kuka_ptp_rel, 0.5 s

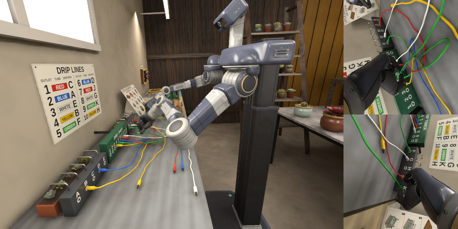R joints 79 77 -101 87 84 -31 -72, 560 -414 83, 53 -41 -74, 48 86 -13, 1, tips 18 36 106, 19 59 107, 7 45 63, -10 43 56, -22 42 51. L joints 20 57 -85 94 19 -69 -12, 545 4 84, 60 40 -70, -36 91 22, 1, tips 18 -36 106, 18 -60 107, 6 -45 63, -10 -43 56, -22 -42 51. Torso joints 561. Base. Camera 331 846 458, 3 -95 -30, -100 -2 -4

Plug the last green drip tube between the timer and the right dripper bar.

R: PTP_REL {A1 -8.59, A2 -8.11, A3 13.53, A4 -23.51, A5 27.22, A6 -19.78, A7 -47.11}
R: GRIP(0.0)
R: SET_thumb({thumb_x -0.1, thumb_y -2.7, thumb_z 2.9})
R: SET_index({index_x -0.2, index_y 2.0, index_z 2.2})
L: PTP_REL {A1 -12.09, A2 6.18, A3 3.17, A4 -15.55, A5 13.13, A6 9.14, A7 -14.33}
L: GRIP(0.0)
